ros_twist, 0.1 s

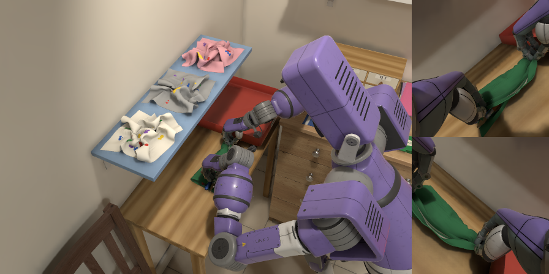R 532 -195 34, 9 1 -100, 99 14 9, 0, tips 16 43 122, 21 55 125, 4 53 124, -12 50 121. L 510 -10 51, 3 0 -100, -98 17 -3, 0, tips 16 -44 122, 20 -57 125, 4 -55 124, -12 -53 122. Base. Camera 117 732 1168, 34 -59 -73, -89 -46 -4

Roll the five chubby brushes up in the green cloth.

right_twist: {linear: {x: 0.033, y: -0.003, z: 0.044}, angular: {x: 0.05, y: 0.12, z: 0.00}}
right_gripper: {position: 0.000}
right_thumb: {thumb_x: 0.000, thumb_y: 0.000, thumb_z: 0.000}
right_index: {index_x: 0.000, index_y: 0.000, index_z: 0.000}
right_middle: {middle_x: 0.000, middle_y: 0.000, middle_z: 0.000}
right_ring: {ring_x: 0.000, ring_y: 0.000, ring_z: 0.000}
left_twist: {linear: {x: 0.000, y: 0.000, z: 0.000}, angular: {x: 0.00, y: 0.00, z: 0.00}}
left_gripper: {position: 0.000}
left_thumb: {thumb_x: 0.000, thumb_y: 0.000, thumb_z: 0.000}
left_index: {index_x: 0.000, index_y: 0.000, index_z: 0.000}
left_middle: {middle_x: 0.000, middle_y: 0.000, middle_z: 0.000}
left_ring: {ring_x: 0.000, ring_y: 0.000, ring_z: 0.000}
cmd_vel: {linear: {x: 0.000, y: 0.000}, angular: {z: 0.00}}
